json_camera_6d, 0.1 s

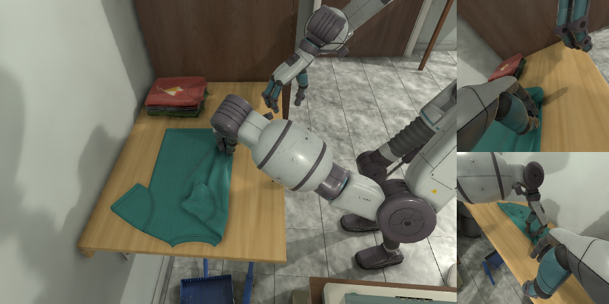R 187 -155 967, 6 73 69, -95 26 -19, 58, tips 21 19 154, 30 97 155, 6 98 155. L -1 -13 960, 7 69 72, 38 65 -66, 5, tips 21 -45 154, 30 -71 155, 6 -70 155. Base. Camera 1491, -7 -69 -72
{"right": {"position": [0.187, -0.155, 0.967], "rotation": [0.311, 0.639, -0.703, -0.948, 0.256, -0.187], "gripper": 0.058, "thumb": [0.021, 0.019, 0.154], "index": [0.030, 0.097, 0.155], "middle": [0.006, 0.098, 0.155]}, "left": {"position": [-0.001, -0.013, 0.960], "rotation": [0.924, -0.316, 0.218, 0.378, 0.652, -0.657], "gripper": 0.005, "thumb": [0.021, -0.045, 0.154], "index": [0.030, -0.071, 0.155], "middle": [0.006, -0.070, 0.155]}, "base": [0.000, 0.000, 0.000]}

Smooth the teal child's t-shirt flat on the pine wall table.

{"right": {"position": [0.187, -0.155, 0.968], "rotation": [0.311, 0.639, -0.703, -0.948, 0.256, -0.187], "gripper": 0.058, "thumb": [0.021, 0.019, 0.154], "index": [0.030, 0.097, 0.155], "middle": [0.006, 0.098, 0.155]}, "left": {"position": [-0.001, -0.012, 0.961], "rotation": [0.923, -0.316, 0.218, 0.378, 0.652, -0.657], "gripper": 0.005, "thumb": [0.021, -0.046, 0.154], "index": [0.030, -0.071, 0.155], "middle": [0.006, -0.071, 0.154]}, "base": [0.000, 0.000, 0.000]}
